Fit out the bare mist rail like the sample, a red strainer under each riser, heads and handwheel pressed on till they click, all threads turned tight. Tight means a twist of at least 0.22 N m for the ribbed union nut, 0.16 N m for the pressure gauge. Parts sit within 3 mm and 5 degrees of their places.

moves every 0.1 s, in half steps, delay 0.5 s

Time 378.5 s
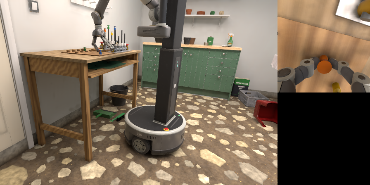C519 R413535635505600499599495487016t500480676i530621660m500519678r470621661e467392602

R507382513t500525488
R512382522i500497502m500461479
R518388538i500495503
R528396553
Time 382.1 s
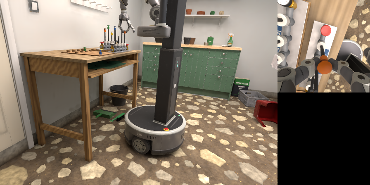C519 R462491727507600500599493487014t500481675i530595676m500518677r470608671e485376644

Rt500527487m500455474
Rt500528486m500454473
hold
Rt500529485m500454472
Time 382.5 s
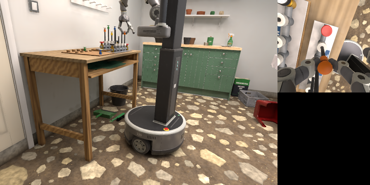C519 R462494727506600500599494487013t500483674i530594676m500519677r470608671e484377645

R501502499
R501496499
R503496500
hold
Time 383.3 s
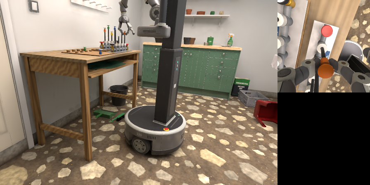C519 R462496727507600500599493487013t500482674i530594676m500519677r470608671e483378645

Rt500498500m500502500
R500500500500498500500t500497499m500503499
R501498499t500491500i500509496m500507500r500505497
R500486492t500487500i500516491m500510500r500511492
R497472479t500489501i500521488
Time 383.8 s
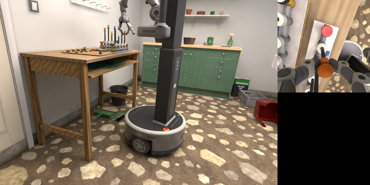C519 R462496727507600500599493488017t500480675i530594676m500521678r470608671e483378645

R492450456500498500500i500519487r500506495
R484434436500496500500i500515490r500505495
R471432418500486500500i500509493r500507494
R458442411500476500500i500505496r500508493
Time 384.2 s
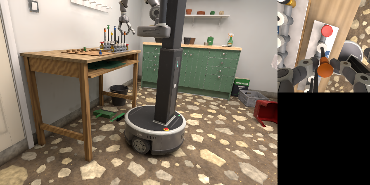C519 R462495726507600500599493489031t500473675i530601673m500527678r470611668e484377644

R441466410499470499500i500502498
R428490414497466500500
R422512425497464500500
R426524435499464499500
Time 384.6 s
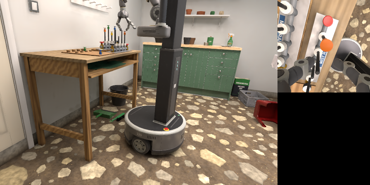C519 R458482713506600501600494494041t500467675i530622659m500532678r470620661e495369634

R429532443499464501500
R430536448499464501500
R432538454499464501500
R432540454499464501500
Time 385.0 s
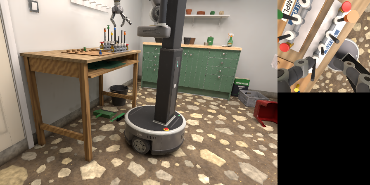C519 R443478694506600502598494519042t500467675i530624657m500532678r470624657e499367627

R432542456500464503500
R432544456500464503500
R431546458499464501500
R427550456499464501500
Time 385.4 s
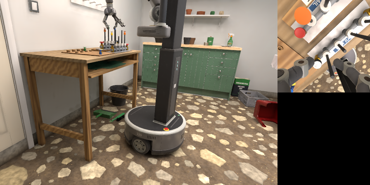C519 R428486683506600503589493545042t500467675i530624657m500532678r470625657e491371625

R422554455500466503500
R418558453500466503500
R414560451500468503500
R411564451500474503500
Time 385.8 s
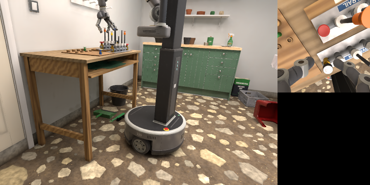C519 R412496673505600504573494569042t500467675i530624657m500532678r470625657e480377623

R414564451500484503500
R420560454
R436546466
R458530479
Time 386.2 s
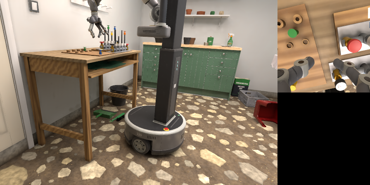C519 R394509662504600505552494585042t500467675i530624657m500532678r470625657e467388621

R479512489
hold
hold
hold
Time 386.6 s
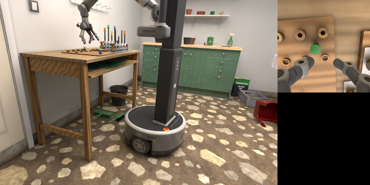C519 R377522652503600505546494589042t500467675i530624657m500532678r470625657e455403619

hold
hold
R501524501
R501550501
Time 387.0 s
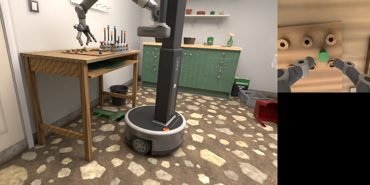C519 R374523651502600505546495589042t500467675i530624657m500532678r470625657e454406619

R501554501
R499542501
R500522500
hold
hold
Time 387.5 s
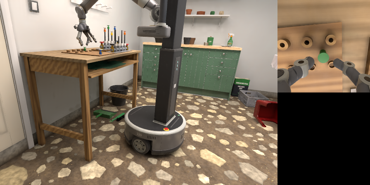C519 R374527651502600505546495589042t500467675i530624657m500532678r470625657e452408619

R501500501
hold
hold
R501500501
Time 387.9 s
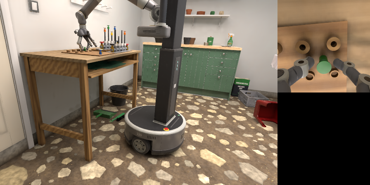C519 R374535651502600505546495589042t500467675i530624657m500532678r470625657e450411619

hold
hold
hold
R500500500t500507500m500492500
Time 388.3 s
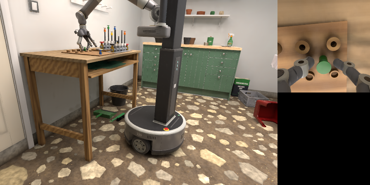C519 R374535651502600505546495589042t500467675i530624657m500532678r470625657e450411619

Rt500511500m500489500
Rt500511500m500489500
Rt500510500m500490500
Rt500507498i500498502m500488496r500497502
Rt500499500i500501500m500501500r500500501
Rt500512495i500497503m500481492r500497503
Rt500525489i500493506m500464481r500495504
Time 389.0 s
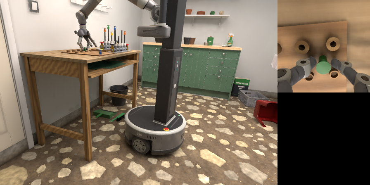C519 R374535651502600505546495589024t500475675i530624657m500523678r470625657e450411619

Rt500534482i500491508m500452469r500492506
Ri500492506m500453470r500492506
R503488500i500494505r500492506
R509470497i500495504r500492505
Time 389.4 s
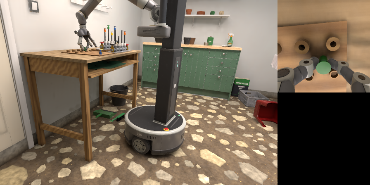C519 R374535651502600505546495589017t500478675i530624657m500518677r470624658e450411619

R530448497i500493504r500492505
R559430499t500531484i500496503r500492505
R582424506r500492505
R593426515i500503498r500492504
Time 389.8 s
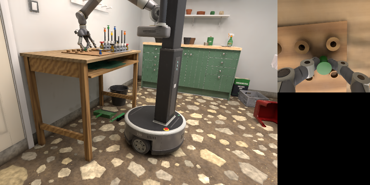C519 R374534651502600505546495589013t500481674i530613667m500517677r470614665e451411619

R595432523r500492504
R596434533r500493504
R596436539
R594436546
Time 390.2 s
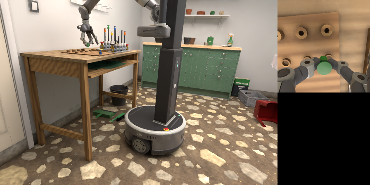C519 R386520651501600505546495589013t500481674i530606672m500517677r470604671e461395618

R591436552
R588438557
R585440563
R584440567
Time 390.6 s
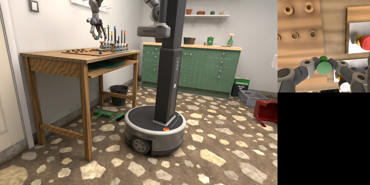C519 R407505658501600505546495589013t500481674i530605672m500517677r470596676e479378620

R581442572
R578444578
R573446585
R567450590
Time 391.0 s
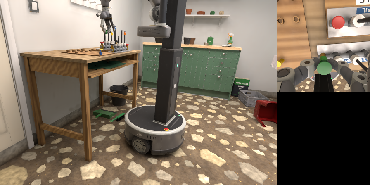C519 R427492670501600505546495589013t500481674i530605672m500517677r470595677e497368625

R559462596
R550478601
R534500583
R515524552
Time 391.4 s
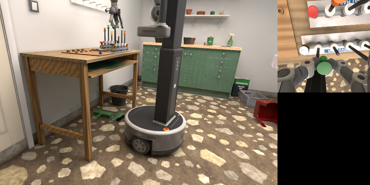C519 R444479687501600505546495589013t500481674i530605672m500517677r470595677e511363630

R503528521
R500514506
hold
hold
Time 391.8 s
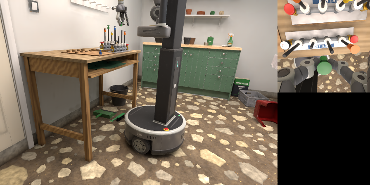C519 R455474707502600504546496589013t500481674i530605672m500517677r470595677e510364634

hold
hold
hold
R500500497
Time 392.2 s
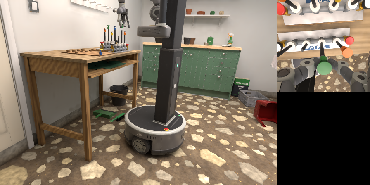C519 R456478710502600505546495589013t500481674i530605672m500517677r470595677e507365636

hold
hold
hold
R499512501
R497522500503500500500
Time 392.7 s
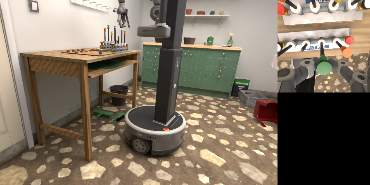C519 R456478710502600505546495589013t500481674i530605672m500517677r470595677e507365636

R497524500
R500518500
R503516500
R500516500
